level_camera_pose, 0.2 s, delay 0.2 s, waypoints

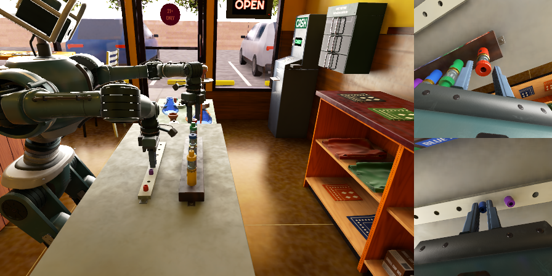R -196 475 854, 0 100 0, 5 0 -100, 15. L -52 367 1054, 0 100 0, 60 0 80, 40. Base. Camera 506, 1 40 92, 100 -2 0
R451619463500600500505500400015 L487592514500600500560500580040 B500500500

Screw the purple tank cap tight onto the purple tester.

R454606464500600500505500400000 L484586516500600500536500593045 B501500500
